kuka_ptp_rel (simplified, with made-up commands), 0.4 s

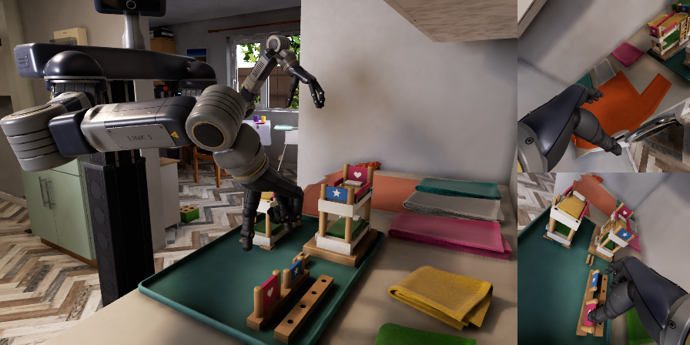R joints 37 84 -77 51 111 -79 -65, 608 -204 128, 0 1 -100, 23 97 1, 59, tips 15 -3 125, 15 97 126, 6 44 74, -10 40 66, -22 39 59. L joints 96 85 -41 101 92 -102 3, 350 454 311, 0 0 -100, -100 0 0, 96, tips 15 12 123, 21 -106 124, 4 -106 125, -13 -107 122, -28 -104 102. Torso joints 614. Base. Camera 888 -669 374, -53 81 -25, 84 54 -1

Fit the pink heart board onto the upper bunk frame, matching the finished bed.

R: PTP_REL {A1 -10.30, A2 -1.08, A3 1.52, A4 -26.52, A5 -0.08, A6 -10.59, A7 -26.07}
R: GRIP(58.7)
L: PTP_REL {A1 0.06, A2 0.01, A3 0.07, A4 0.07, A5 0.06, A6 -0.04, A7 0.04}
